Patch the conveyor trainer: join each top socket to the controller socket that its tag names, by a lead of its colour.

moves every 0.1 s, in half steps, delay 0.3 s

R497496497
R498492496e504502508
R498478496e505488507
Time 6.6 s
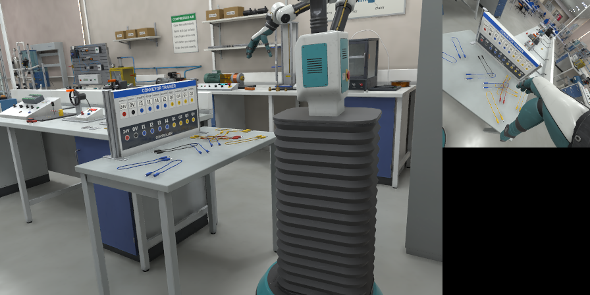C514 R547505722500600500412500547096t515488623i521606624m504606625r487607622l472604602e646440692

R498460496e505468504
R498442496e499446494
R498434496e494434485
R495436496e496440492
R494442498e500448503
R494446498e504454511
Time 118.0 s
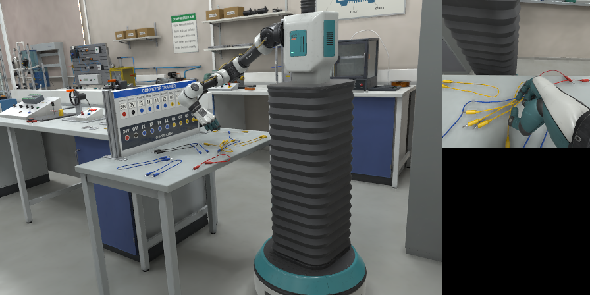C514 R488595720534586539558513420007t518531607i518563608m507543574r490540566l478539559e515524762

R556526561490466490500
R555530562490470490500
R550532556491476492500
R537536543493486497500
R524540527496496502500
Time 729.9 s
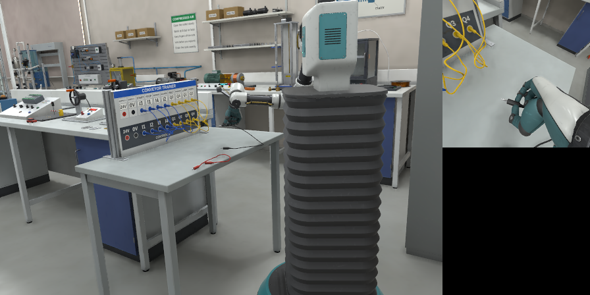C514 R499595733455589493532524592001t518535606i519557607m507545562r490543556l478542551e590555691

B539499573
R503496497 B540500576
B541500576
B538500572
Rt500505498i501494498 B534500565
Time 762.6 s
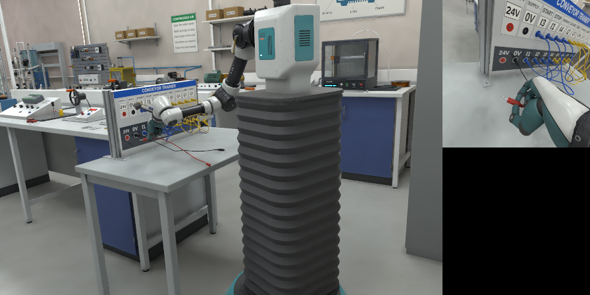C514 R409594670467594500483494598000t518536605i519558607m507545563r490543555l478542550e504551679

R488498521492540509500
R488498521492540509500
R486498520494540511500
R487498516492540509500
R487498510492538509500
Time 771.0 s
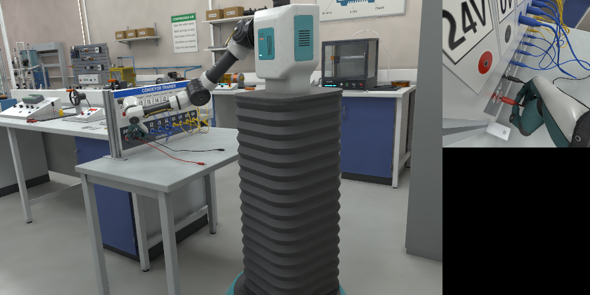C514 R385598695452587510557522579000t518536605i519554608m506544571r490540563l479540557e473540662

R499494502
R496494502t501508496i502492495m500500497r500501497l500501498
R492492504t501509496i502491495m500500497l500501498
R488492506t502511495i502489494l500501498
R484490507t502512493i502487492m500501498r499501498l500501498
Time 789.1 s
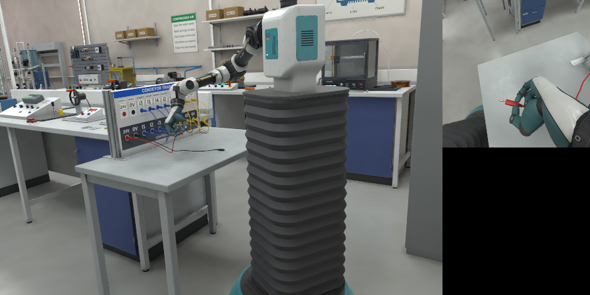C514 R450586656550576459414543474001t517535606i519556608m506545562r490543556l478542551e516519722

R473502511501542493500
R472500513499542494500
R472500513499542494500
R472500516501542496500
R472498516500544497500
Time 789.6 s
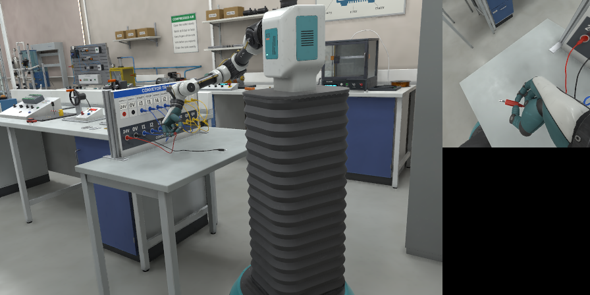C514 R444587659539573444413549505001t517535606i519556608m506545562r490543556l478542551e517518722

R470494515500542497500
R470492515500542500500
R469488513500542500500
R469486513502544501500
R466482514502544501500
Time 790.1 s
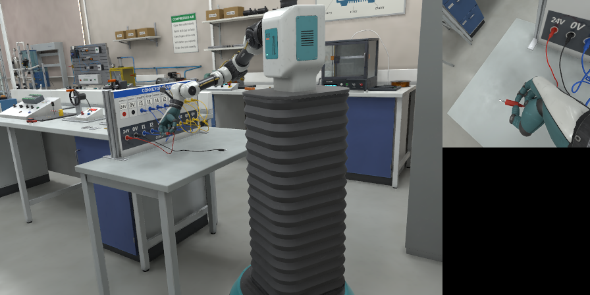C514 R436587662519572433422552533001t517535606i519556608m506545562r490543556l478542551e518520722

R467480515503542503500
R469478516503542503500
R471478517503542503500
R471476517503544503500
R473478517502544501500
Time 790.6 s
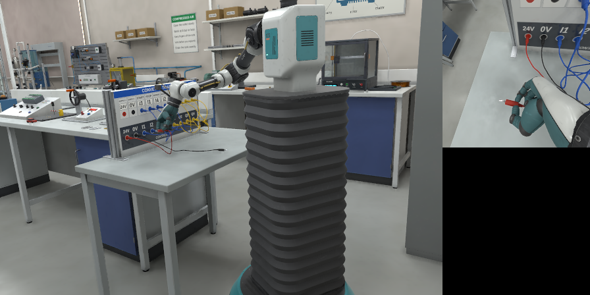C514 R427584666495572431437551559001t517535606i519556608m506545562r490543556l478542551e519524720

R476480517502542501500
R478480518499542502500
R478482518499542502500
R476480517497542500500
R476480514497542500500
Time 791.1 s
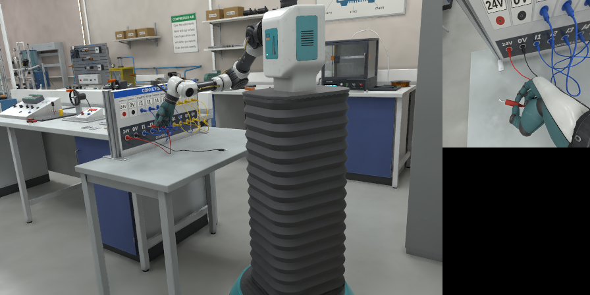C514 R419579671471573438461550578001t517535606i519556608m506545562r490543556l478542551e518531715

R477480512496542502500
R476482514496542502500
R474480513494542501500
R473478514493542499500
R472480513493542499500
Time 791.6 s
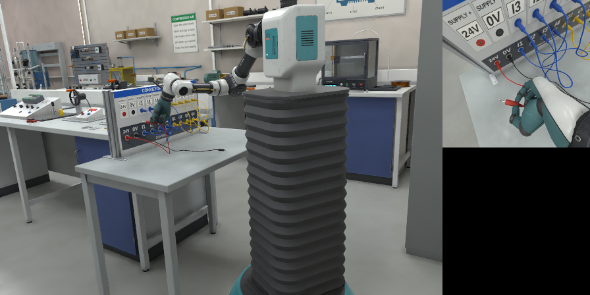C514 R413575676451571450489552585001t517535606i519556608m506545562r490543556l478542551e515538707

R470480515493542497500
R467482512491542495500
R462480513489540491500
R453482511486536489500
R449482515484528487500
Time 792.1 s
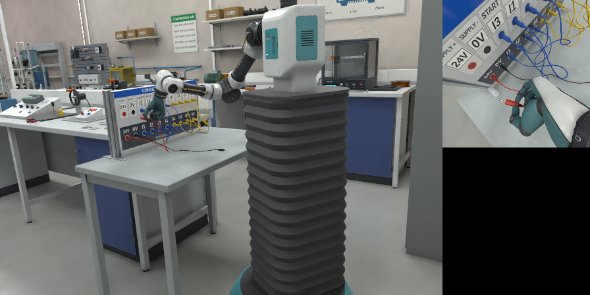C514 R406571680436569466518556580001t517535606i519556608m506545562r490543556l478542551e507544696

R453490529487518487500
R468494533492510491500
R486496524
hold
hold
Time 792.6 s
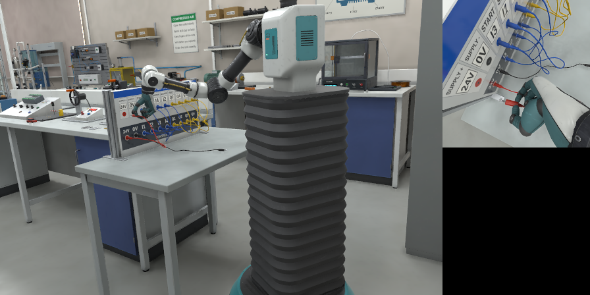C514 R394568685435572475543561566001t517535606i519556608m506545562r490543556l478542551e492540684

hold
R503496497
hold
hold
hold
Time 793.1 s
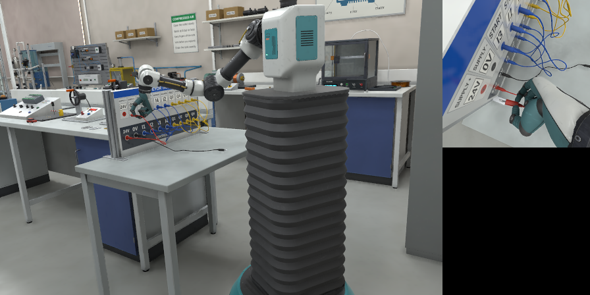C514 R392568688436573475546562564001t517535606i519556608m506545562r490543556l478542551e490538684

R497496510502508501500
R490496522503514503500
R480496528503514503500
R474496526
R476496520
R482496513
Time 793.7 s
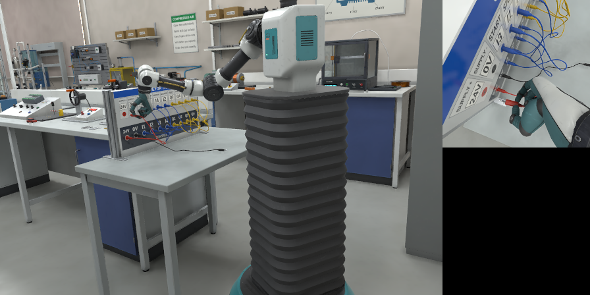C514 R391568690435573479548561563001t517535606i519556608m506545562r490543556l478542551e489538683

R491496508
hold
hold
hold
hold
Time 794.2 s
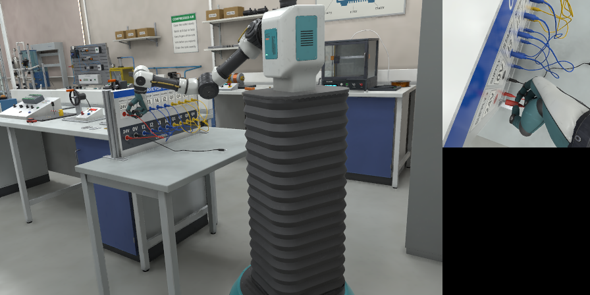C514 R386568694434573481550561562001t517535606i519556608m506545562r490543556l478542551e484535680

hold
R506494499
hold
hold
hold
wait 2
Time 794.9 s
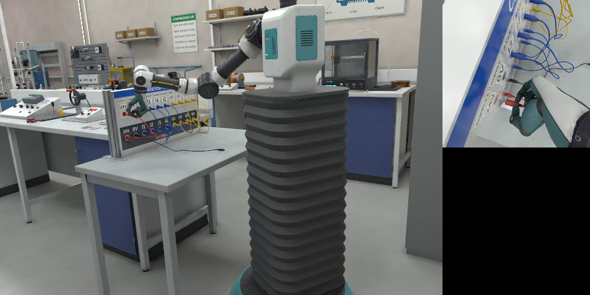C514 R386568695434573481550561562001t517535606i519556608m506545562r490543556l478542551e484535680

R498496499
R494496501
R492496504
R493496505
hold
R500496500
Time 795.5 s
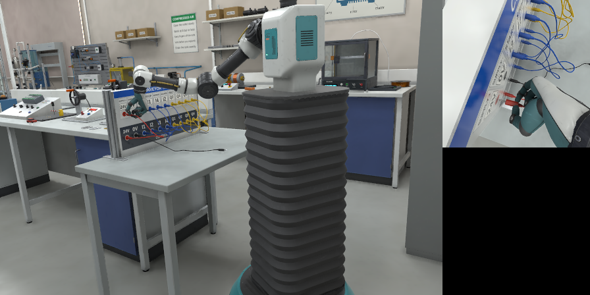C514 R385568695434573481550561562001t517535606i519556608m506545562r490543556l478542551e484534680

R503496500
hold
hold
R501494498
hold
R498494499
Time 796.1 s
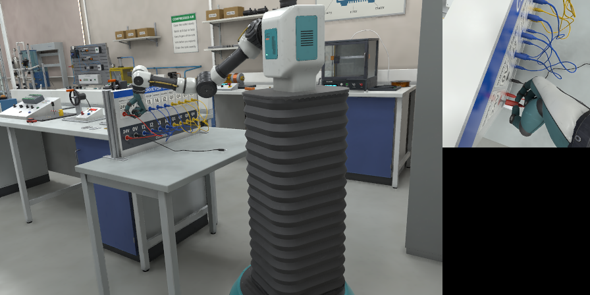C514 R384568696434573481550561562001t517535606i519556608m506545562r490543556l478542551e482533679

R497494500
R493494502
R492494504t501506497i501494497
R492496507t502507496i502493496
R492496507t503508496i502492495
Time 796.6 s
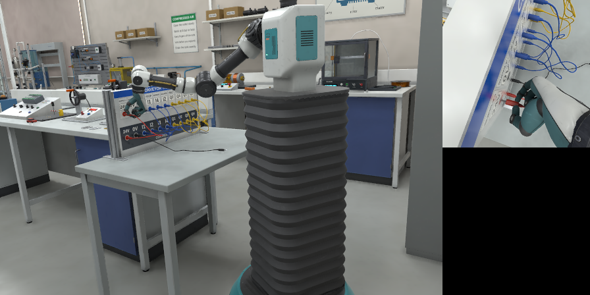C514 R383568696434573481550561562001t517535606i519556608m506545562r490543556l478542551e482533678

Rt503509496i502491495
Rt503510495i501490494
Rt503511494i501488493
hold
hold
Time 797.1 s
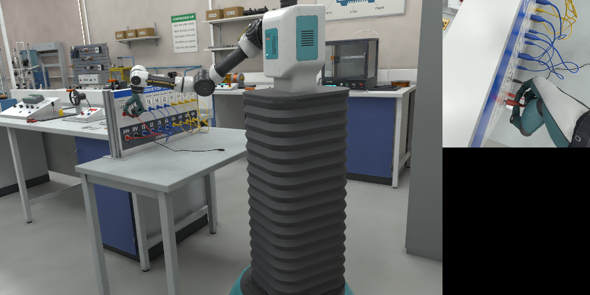C514 R382568697434573481550561562000t517535605i520556608m506545562r490543556l478542551e480531677

Rt502506498i501494497
R503494500t500500501i501500500
R504496498t500498500i500502500
R505496497t500496500i500503500
R508496493499498502500
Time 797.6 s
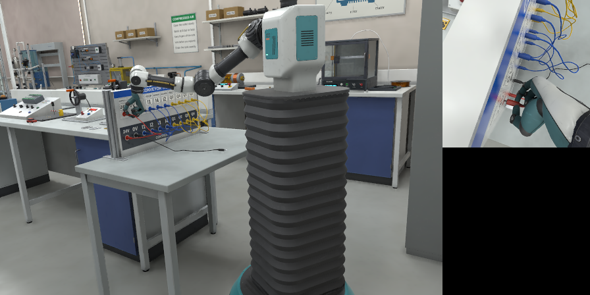C514 R382568696434573481550561562000t516535605i519556608m506545562r490543556l478542551e480531677

R513496490500496503500
R517498488502494504500t500501500i499502500m500499502r500499501l500499501
R517498488503494503500
R512496492t501501500m500499505r500498504l501498503
R507496495502498501500t501500501m500500506r500499503l501497504
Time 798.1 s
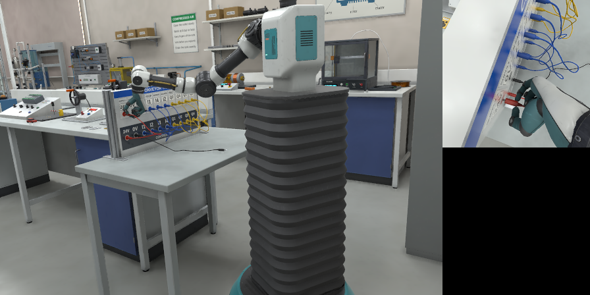C514 R383568696433572480548562562006t516531605i519560608m506545562r490543556l478542551e482533679

Rm500500506r500499507
Rm500500506r500499505l500499505
Rm500500505r500499504
R501494498t500505500i500495500r500500503l500500503
hold
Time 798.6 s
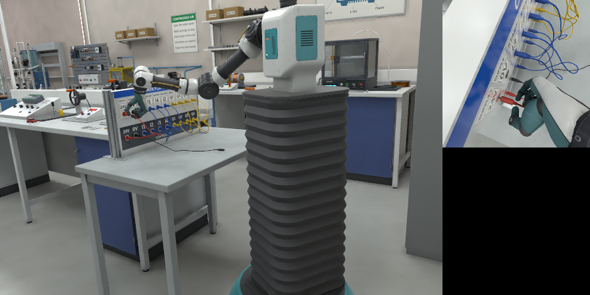C514 R385568694433571480546561564005t517532606i519561608m506544569r490541560l479539555e484535680

R501494498i500495500
Ri500495500
Ri500495500
Rt500497499i500499499
R500494500t501505497i501493496m500500499r500500499l501501499
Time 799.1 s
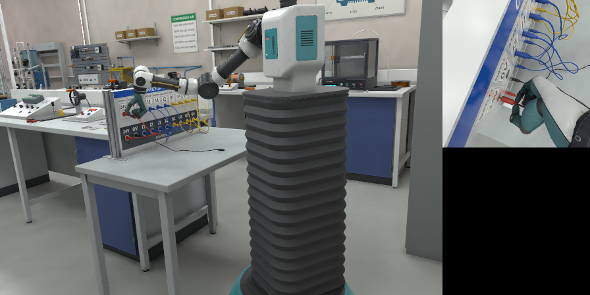C514 R384568694433571480546561564000t517537606i518557608m506544574r490540566l478539559e484535680

R499494502t502512493i503487492m500500497r500500497l501501498
R495494503t503517490i504484489l501501497
R491492505m500500497r500500497
R487492507t502515491i503485490m500500497r500500497l500500498
R484490510m500500497l500500498
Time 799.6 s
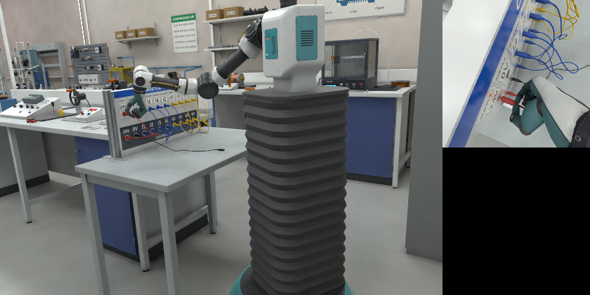C514 R384568694433571480546561564000t517537605i519553607m506544572r490541564l479540558e484535680

R482490513m500500497r500500497l500500498
R480488515m500500497l501501498
R477488515m500500497r500501497l500501498
hold
R481492511m500500497r500501498l500501498
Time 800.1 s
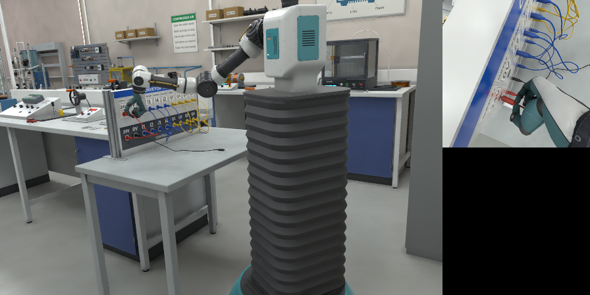C514 R383568694434572479546561564000t517538605i519553607m507544567r490540560l479540554e482533678

hold
hold
Rm500501499r499501499
hold
hold
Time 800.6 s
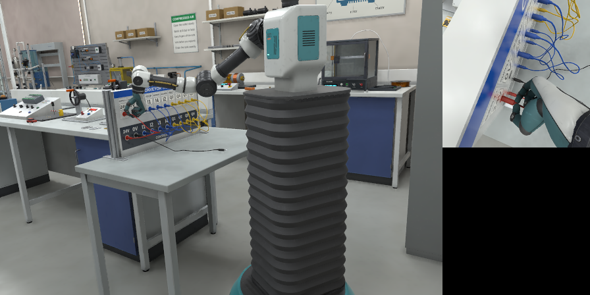C514 R383567695433572480546561564000t517538605i519553607m507544563r490542557l479541552e481532678

hold
R489492504
R494492501
R501494496
R506496492
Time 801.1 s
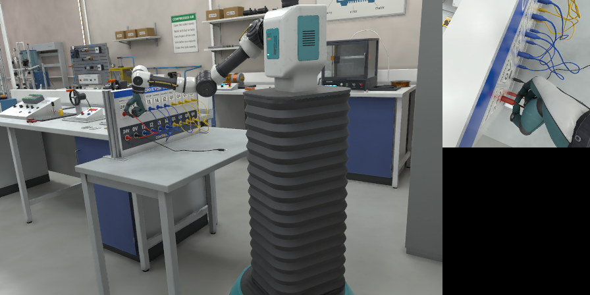C514 R383567695433572480546561564000t517538605i519553607m507545563r490542556l478542551e481532678

R506496492
hold
Rt502514492i503486491r500501499l500500499
Rt502515491i503484490
hold
